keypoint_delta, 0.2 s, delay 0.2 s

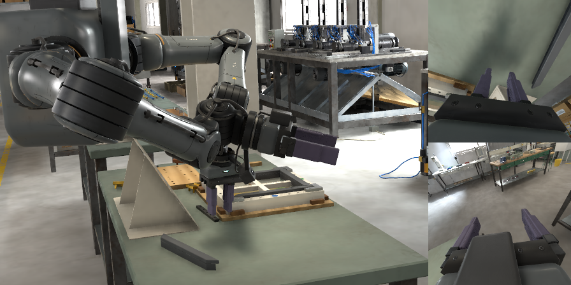R 188 245 1091, 96 26 -14, -15 0 -99, 94. L -15 488 1565, -8 99 11, -87 -1 -49, 36. Base. Camera 575, -1 20 98, 100 6 0

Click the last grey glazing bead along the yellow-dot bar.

R500500500499500500500500500 L448508417498500501494499507 B500500500
